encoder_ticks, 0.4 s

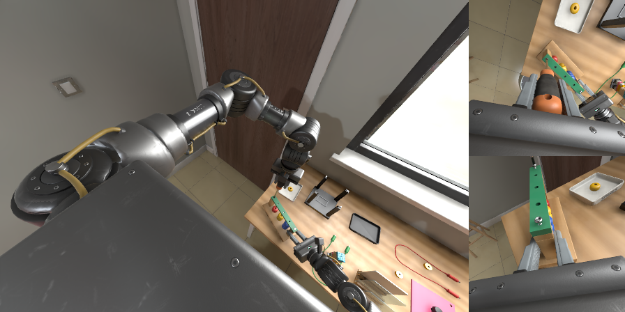R joints 14 32 -67 83 -5 3 -154, 413 -72 73, 43 77 -47, 87 -49 0, 24. L joints 86 8 -109 91 -70 -4 -6, 495 73 266, 0 0 -100, 3 -100 0, 32. Torso joints 942. Base. Camera 110 44 871, 50 36 -78, 59 -81 0
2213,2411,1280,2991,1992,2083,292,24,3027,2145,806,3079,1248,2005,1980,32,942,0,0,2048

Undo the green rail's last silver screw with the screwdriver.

2213,2412,1280,2994,1991,2080,292,18,3016,2149,820,3082,1235,1986,2608,0,941,0,0,2048
